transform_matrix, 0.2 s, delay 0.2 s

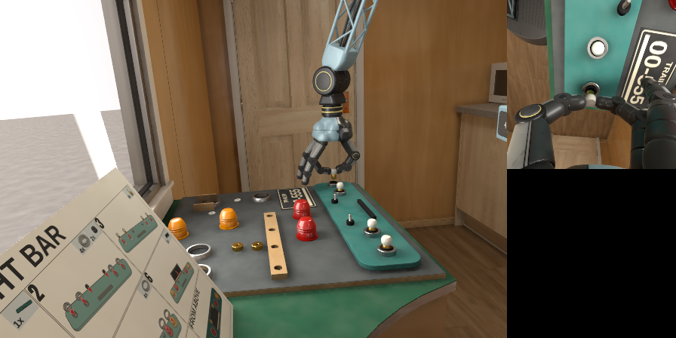R 569 -219 68, 1 0 -100, 95 32 1, 12, tips 0 -20 157, 30 94 177, 0 15 159, -30 95 176. Base. Camera 550 847 381, 24 -94 -26, -97 -22 -9
matrix: -0.319 0.948 0.013 0.569 0.948 0.319 0.002 -0.219 -0.002 0.013 -1.000 0.068; gripper: 0.012; thumb: 0.000 -0.020 0.157; index: 0.030 0.094 0.177; middle: 0.000 0.015 0.159; ring: -0.030 0.095 0.176
base: 0.000 0.000 0.000

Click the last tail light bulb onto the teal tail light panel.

matrix: -0.319 0.947 0.039 0.569 0.948 0.319 0.021 -0.221 0.008 0.044 -0.999 0.053; gripper: 0.000; thumb: 0.000 -0.007 0.149; middle: 0.000 -0.009 0.144
